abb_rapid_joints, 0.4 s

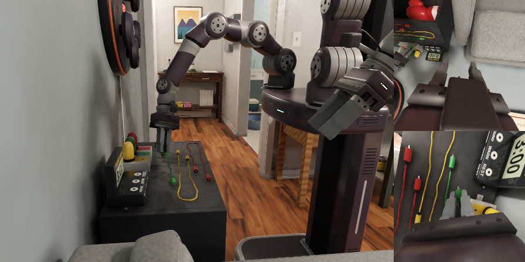R joints -11 50 19 79 48 30 31, 529 -13 89, 9 40 -91, 87 41 27, 13. L joints 86 0 23 127 55 51 40, 221 424 280, 63 -12 -77, 18 98 -1, 50. Torso joints 636. Base. Camera 517 896 414, -11 -95 -28, -99 11 0
T_ROB_R: MoveAbsJ [-10.8,50.3,19.0,78.8,47.9,30.4,31.3], vmax, fine, tool0;
T_ROB_R: g_MoveTo 13.3;
T_ROB_L: MoveAbsJ [85.8,0.5,23.1,126.7,55.2,50.9,40.0], vmax, fine, tool0;
T_ROB_L: g_MoveTo 50.1;
Set_torso [636.4];
Set_base [0.0,0.0,0.0];

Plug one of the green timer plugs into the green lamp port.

T_ROB_R: MoveAbsJ [-13.9,36.6,22.4,93.9,31.2,9.0,24.2], vmax, fine, tool0;
T_ROB_R: g_MoveTo 3.8;
T_ROB_L: MoveAbsJ [85.7,0.4,23.0,126.7,55.2,50.9,40.0], vmax, fine, tool0;
Set_base [-0.1,-0.2,0.0];
